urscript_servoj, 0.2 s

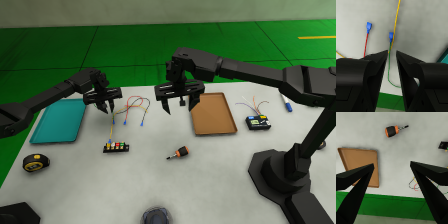R joints 56 11 81 -1 91 57, 294 -138 1052, 0 -5 -100, 3 100 -5, 66. L joints 39 38 64 0 78 43, 467 134 912, 1 -1 -100, -7 100 -1, 15. Camera -85 -16 1514, 62 -13 -77, -21 -98 0
servoj([0.9702, 0.1845, 1.4082, -0.0254, 1.5873, 0.9992]) # right
rq_move(0) # right
servoj([0.6883, 0.6664, 1.1093, 0.0046, 1.3562, 0.7557]) # left
rq_move(197) # left

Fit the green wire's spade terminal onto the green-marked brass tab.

servoj([0.6906, 0.6783, 1.1099, 0.0039, 1.3509, 0.7332]) # left
rq_move(223) # left
